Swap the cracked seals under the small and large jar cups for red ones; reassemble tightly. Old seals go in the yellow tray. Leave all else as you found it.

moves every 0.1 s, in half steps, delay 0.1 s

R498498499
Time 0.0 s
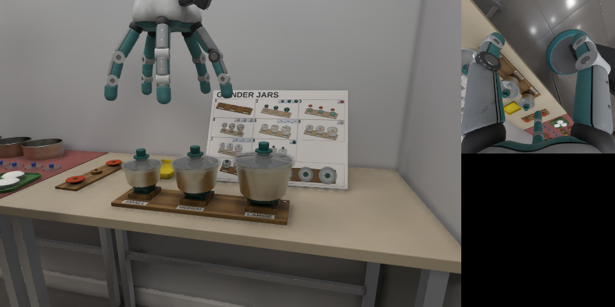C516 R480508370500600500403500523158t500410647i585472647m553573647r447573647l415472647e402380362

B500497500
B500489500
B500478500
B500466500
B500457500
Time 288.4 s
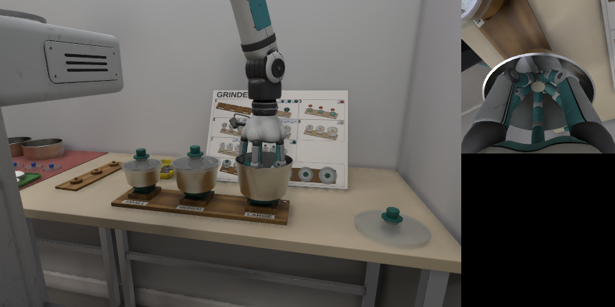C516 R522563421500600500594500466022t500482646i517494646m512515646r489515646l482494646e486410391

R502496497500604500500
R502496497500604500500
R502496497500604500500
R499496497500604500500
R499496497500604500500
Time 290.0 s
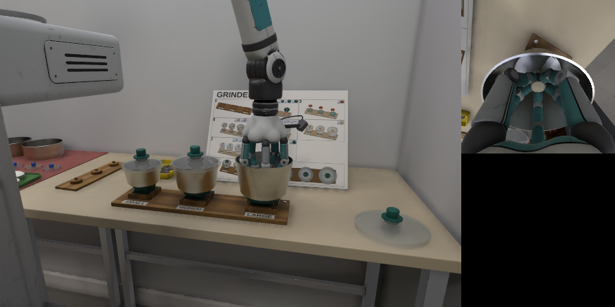C516 R522563421500600500438500422023t500481646i517494646m512516646r488516647l481494647e486410390

R499482497500494500500r500500499l500500499
R498480499500470500500t500500499i500500499m500501499r500500499l500500499
R498484499500440500500t500499499i501500499m501501499r500501499l500500499
R498490499500416500500t500496500i504498500m502503500r499503500l497499500
R498496499500402500500i505498500
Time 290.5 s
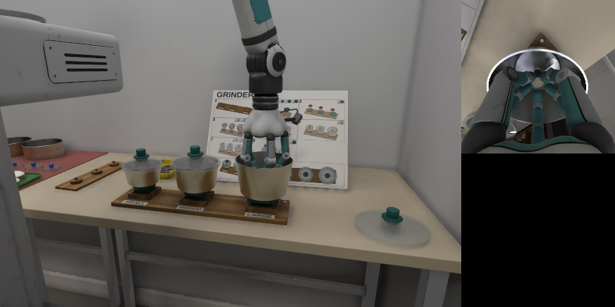C516 R523559421500600500474500404028t500479646i519494646m513517646r487518646l480493646e485408389

R498498499500398500500t500497501i504499501m502502501
R499500497500396500500l498499500
R499500497502396501500t500499500m501501500
R499498497502398501500t500499500i501500500l499500500
R498498499500398500500m500501500
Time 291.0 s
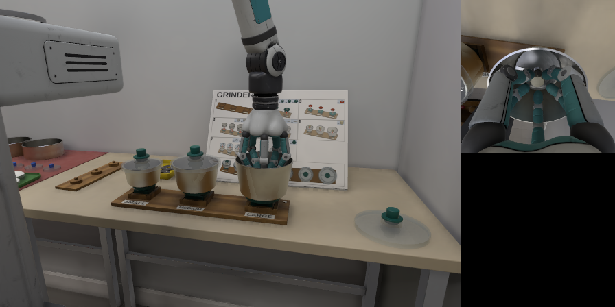C516 R523559421500600500565500424033t500476646i523492647m515520646r486520647l476492647e485408389

R498498499500396500500
R498498499500396500500
R499498497500396500500
R499498497500396500500
R498498499500398500500
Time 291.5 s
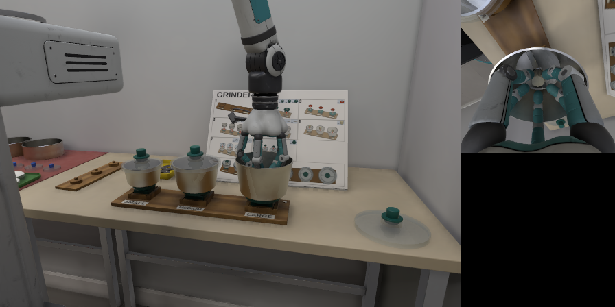C516 R523559421500600500599500511034t500475647i524492646m514520646r486520647l476492647e485408389

R498498499500398500500
R498498499500396500500
R499498497500396500500
R499498497500396500500
R498498499500396500500
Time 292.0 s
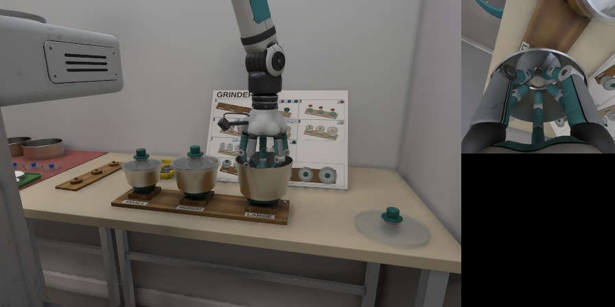C516 R522559421500600500546500589034t500475647i524492646m514520646r486520647l476492647e485408389

R498498499500398500500
R498498499500398500500
R499498497500396500500
R499498497500396500500
R498498499500396500500
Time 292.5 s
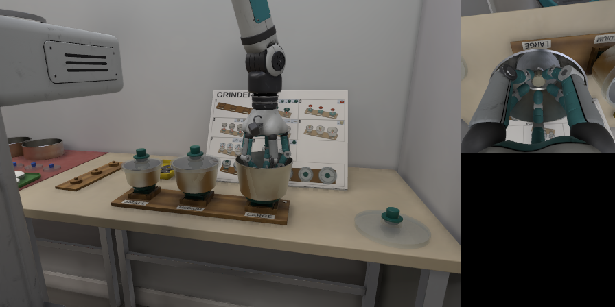C516 R522559421500600500452500588034t500475647i524492646m514520646r486520647l476492647e485407389

R498500499500396500500
R498500499500398500500
R499498497500408500500
R499498497500420500500
R498506499500450500500
